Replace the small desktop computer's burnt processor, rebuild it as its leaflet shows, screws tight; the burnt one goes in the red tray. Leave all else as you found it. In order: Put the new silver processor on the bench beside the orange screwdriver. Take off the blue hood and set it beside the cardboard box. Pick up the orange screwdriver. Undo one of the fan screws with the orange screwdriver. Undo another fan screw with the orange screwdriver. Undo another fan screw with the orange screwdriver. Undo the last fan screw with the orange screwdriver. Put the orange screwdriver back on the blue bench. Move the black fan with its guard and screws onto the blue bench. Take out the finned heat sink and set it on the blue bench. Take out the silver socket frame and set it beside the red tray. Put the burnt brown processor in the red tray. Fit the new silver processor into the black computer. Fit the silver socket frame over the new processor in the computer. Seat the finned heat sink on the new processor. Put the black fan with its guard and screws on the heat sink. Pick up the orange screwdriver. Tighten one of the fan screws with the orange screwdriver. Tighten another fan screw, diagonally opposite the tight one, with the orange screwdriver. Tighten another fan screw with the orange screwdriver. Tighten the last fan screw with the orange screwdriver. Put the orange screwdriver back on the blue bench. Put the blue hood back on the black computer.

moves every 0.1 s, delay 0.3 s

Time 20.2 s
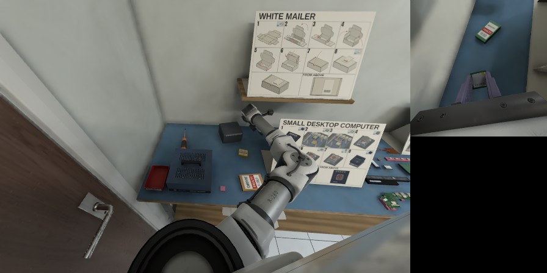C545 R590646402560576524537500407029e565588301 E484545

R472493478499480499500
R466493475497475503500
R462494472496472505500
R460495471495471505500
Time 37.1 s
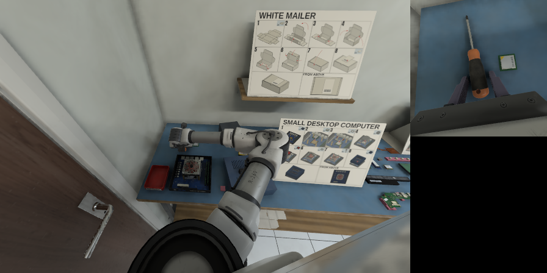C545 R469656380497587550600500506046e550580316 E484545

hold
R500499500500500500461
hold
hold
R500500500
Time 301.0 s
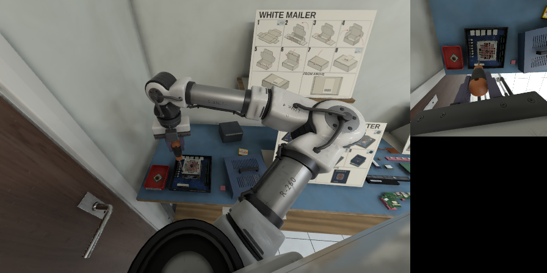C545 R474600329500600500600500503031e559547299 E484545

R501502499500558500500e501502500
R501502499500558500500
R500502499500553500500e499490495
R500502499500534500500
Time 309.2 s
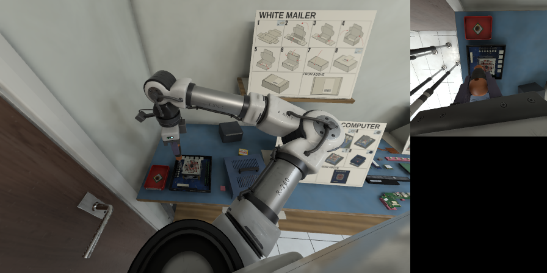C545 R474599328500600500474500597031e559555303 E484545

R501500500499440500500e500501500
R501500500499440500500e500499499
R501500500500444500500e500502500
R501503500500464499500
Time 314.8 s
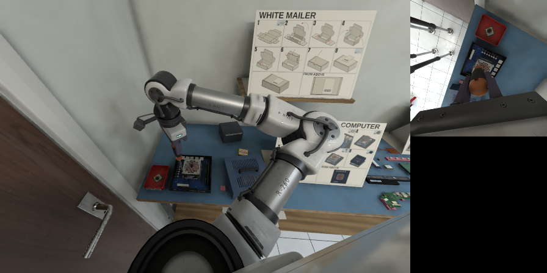C545 R474599328500600500436500577031e559556303 E484545

R501500500499444500500e501497498
R501504500500464499500e501494497
R500506500500490499500e501494497
R499505500500522500500e500490495
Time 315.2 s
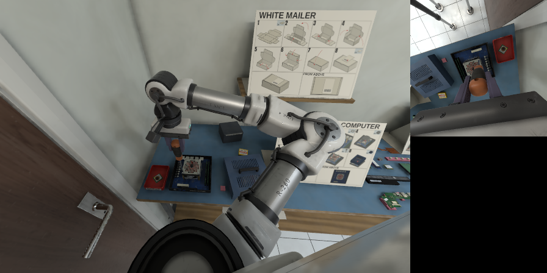C545 R475599328500600499400500501031e560556303 E484545

R500503500500546500500e500487494
R499502500500558500500
R499502500500560500500e498483493
R499502500500561500500e498490496
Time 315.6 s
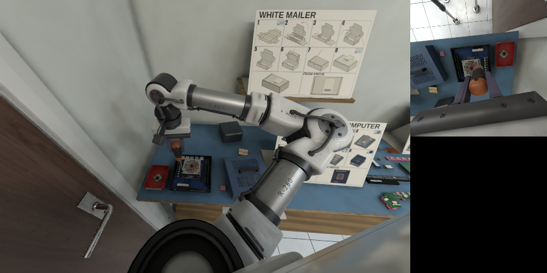C545 R475600328500600500400500502031e560553301 E484545

R499502500500561500500e498499501
R499502501500561500500e499501502
R500502501500561500500e499504503
R500502501500561500500e500503502
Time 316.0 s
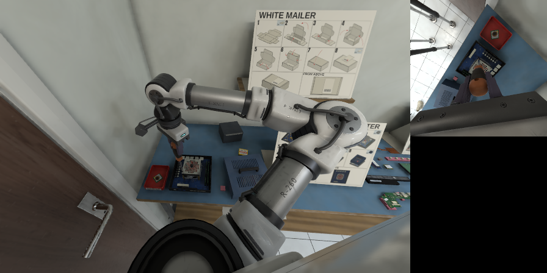C545 R474600328500600500436500577031e559547299 E484545

R500502501500561500500e500499500
R500502501500561500500e500501501
R500502500500561500500e500498499
R501502500500561500500e500501500
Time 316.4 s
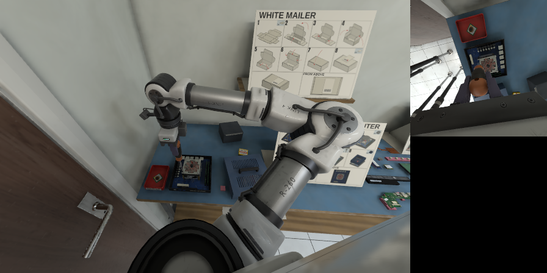C545 R474600329500600500517500599031e559548299 E484545

R501502500500561500500e501500499
R501502501500561500500e501502500
R501502501500561500500e500502501
R501502500500561500500e500499499
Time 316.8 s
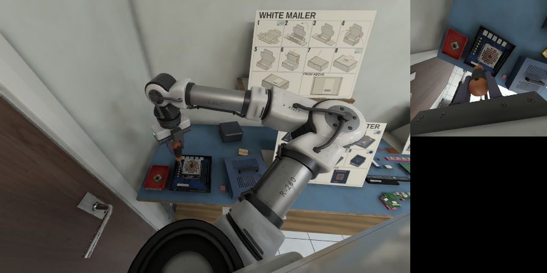C545 R474600329500600500586500551031e559547299 E484545

R501502500500561500500e501501500
R501502499500561500500e501504501
R501502499500561500500e500502501
R501502499500561500500
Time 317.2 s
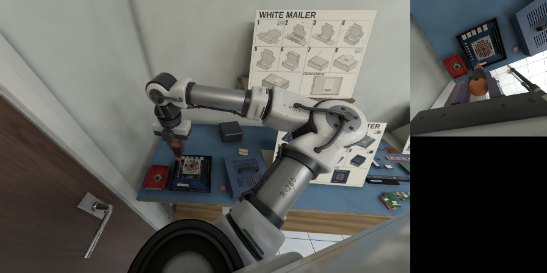C545 R475600329500600500594500467031e559547299 E484545

R501502499500557500500e499488494
R500502499500537500500
R500502500
hold
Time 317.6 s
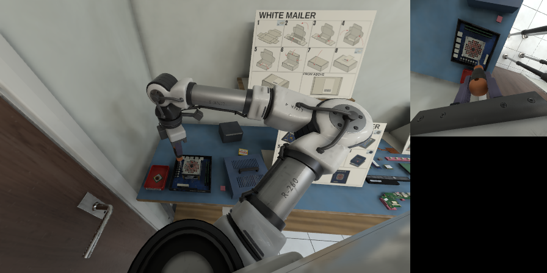C545 R475600329500600500536500407031e559545298 E484545

hold
R500499500
R500495500500497500500
R500495500500477500500
R499497501500454499500e501523513
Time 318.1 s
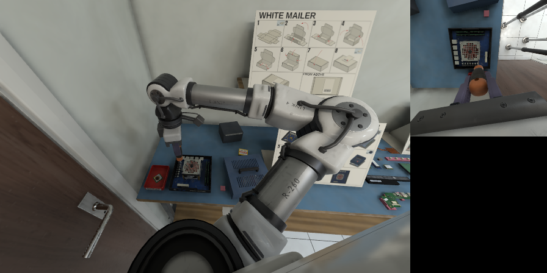C545 R475600329500600500516500401031e559544297 E484545

R499499501499442499500
R499500501499440500500
R499500501500441500500e500515508
R499500500500441500500e498509506
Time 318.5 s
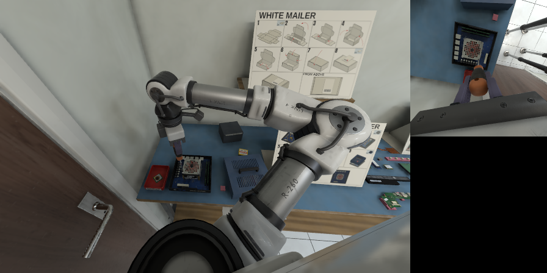C545 R475599329500600500546500411031e559548299 E484545

R499500500500440500500e499501501
R499500500499440500500e499504502
R499499499500440500500e499499500
R499500499500440500500e500499500
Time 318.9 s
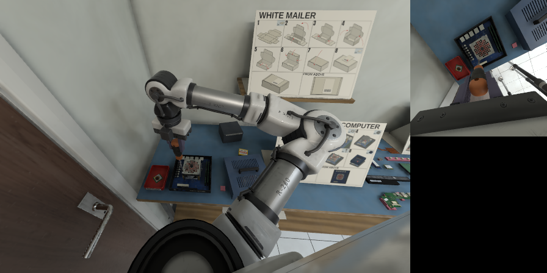C545 R475599329500600500597500477031e559556303 E484545

R500500499500440500500e500498499
R500500499499440500500e500498499
R500500499499440500500e499502501
R500500499500440500500e500499499
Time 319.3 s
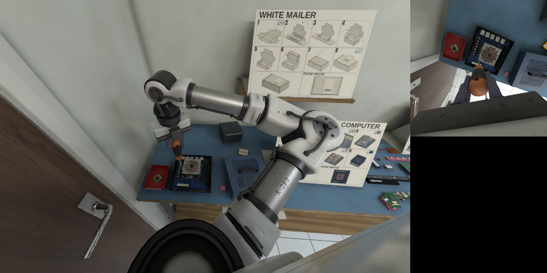C545 R474599329500600500580500560031e559556303 E484545

R500500499500440500500e500500500
R500499499500440499500e500497499
R500500499499440500500e500505502
R501500499499440500500e501503500
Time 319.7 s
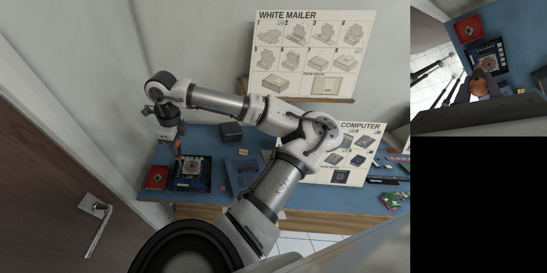C545 R474599328500600500506500600031e559556303 E484545

R501500499499440500500e501500499
R501500499500440499500e500499500
R501499500500440500500e501498498
R501500501500444500500e500501500
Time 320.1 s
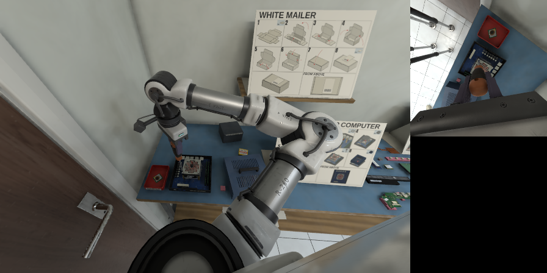C545 R474599328499600500428500569031e559556303 E484545

R501504500500464500500
R500507500
hold
R500502500500500500500
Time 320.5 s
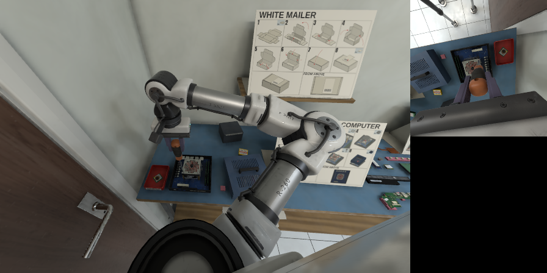C545 R475599328500600500400500492031e560556303 E484545

hold
hold
R500502500500524500500
R500502500500548500500
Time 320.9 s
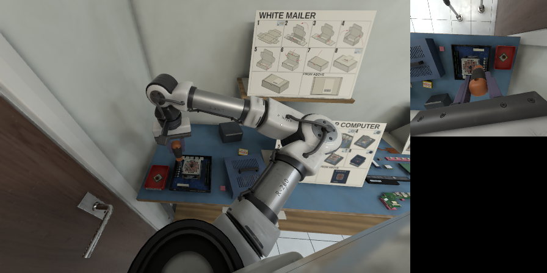C545 R475600328500600500402500480031e560558304 E484545

R499502500500560500500e500471487
R499502500500561500500e497474489
R499502501500561500500e497486495
R499502501500561500500e499498501
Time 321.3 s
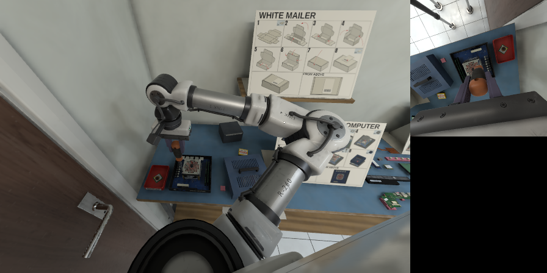C545 R475600328499600500402499522031e560554302 E484545

R499502501500561500500e498497501
R500502501500561500500e499501501
R500502501500561500500e500499499
R500502501500561500500e500501501
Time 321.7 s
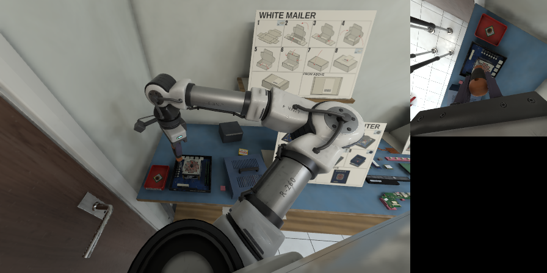C545 R474600328500600500454500589031e559548299 E484545

R500502501500561500500e500500501
R500502500500561500500e500499500
R501502500500561500500e501502500
R501502500500561500500e502503500
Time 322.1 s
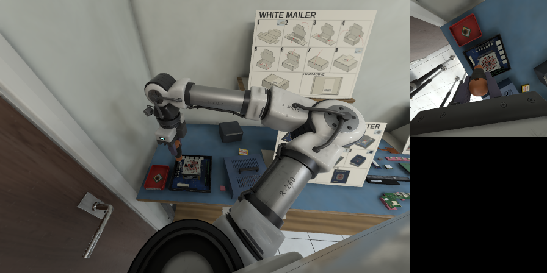C545 R474600329500600500538500593031e559547299 E484545

R501502501500561500500e502504501
R501502500500561500500e502504501
R501502500500561500500e501499499
R501502500500561500500e501501500
